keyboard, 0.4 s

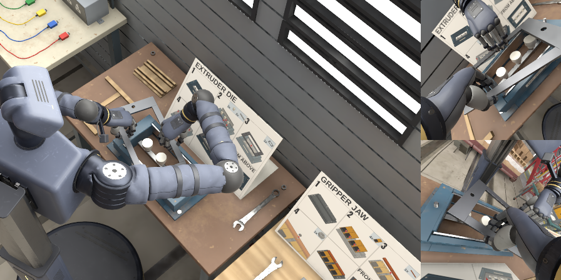R -26 1714 947, -1 100 0, -91 0 -42, 15, tips 15 32 124, 22 62 126, 4 63 126, -12 63 122, -28 57 110. L -200 1713 981, -1 100 0, -91 -1 -42, 15, tips 15 -32 124, 22 -62 126, 5 -63 126, -12 -63 122, -28 -59 109. Base. Camera 2677, 5 87 49, 100 -6 0

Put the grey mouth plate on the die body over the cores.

R> d32 f1 s13 q12 x15 L> d30 f2 s50 q12 x15
